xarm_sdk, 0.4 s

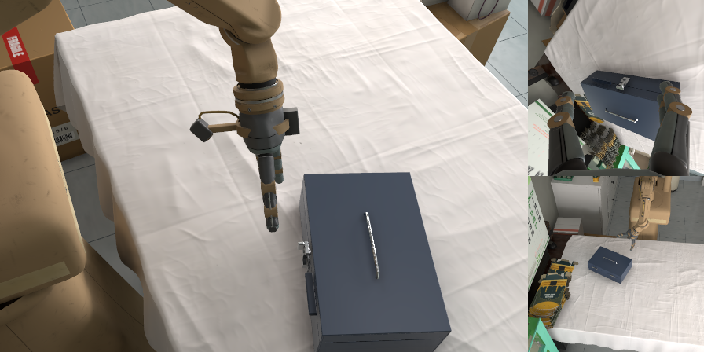R 427 -111 151, -5 -48 -88, 39 80 -46, 106, tips 0 -63 122, 10 62 123, -10 63 123. Camera 239 -458 725, 27 53 -80, 91 -41 4
arm.set_servo_cartesian([426.8, -111.2, 150.8, -152.2, 8.3, 158.6])
arm.set_gripper_position(850)
arm.move_thumb(0.0, -62.8, 122.5)
arm.move_index(9.7, 62.0, 122.9)
arm.move_middle(-9.7, 62.6, 123.3)

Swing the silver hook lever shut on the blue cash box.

arm.set_servo_cartesian([426.2, -107.9, 153.9, -152.2, 7.9, 158.4])
arm.move_thumb(0.0, -63.9, 122.0)
arm.move_index(9.7, 62.7, 123.1)
arm.move_middle(-9.7, 62.4, 123.5)
